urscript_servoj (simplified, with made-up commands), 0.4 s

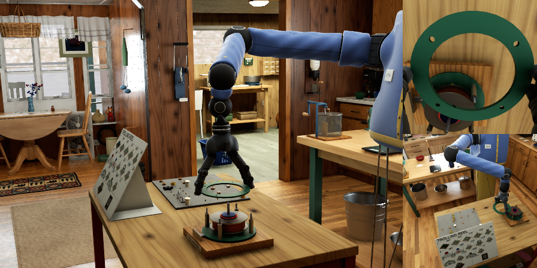R joints 99 22 -110 100 -69 6 -25, 749 -22 978, -1 5 -100, -98 -21 0, 152, tips 0 -90 177, 15 93 177, -15 92 177. Torso joints 797. Base. Camera 1013 1394 1396, -13 -98 -17, -99 14 -3
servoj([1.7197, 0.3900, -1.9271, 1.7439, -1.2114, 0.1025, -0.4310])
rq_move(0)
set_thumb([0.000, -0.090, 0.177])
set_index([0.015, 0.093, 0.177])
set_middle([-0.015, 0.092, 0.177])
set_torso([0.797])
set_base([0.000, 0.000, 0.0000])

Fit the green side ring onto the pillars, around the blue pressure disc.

servoj([1.7123, 0.2329, -1.8873, 1.6277, -1.2149, 0.1431, -0.3894])
rq_move(12)
set_thumb([0.000, -0.073, 0.182])
set_index([0.015, 0.080, 0.182])
set_middle([-0.015, 0.080, 0.182])
set_base([0.000, 0.000, 0.0001])
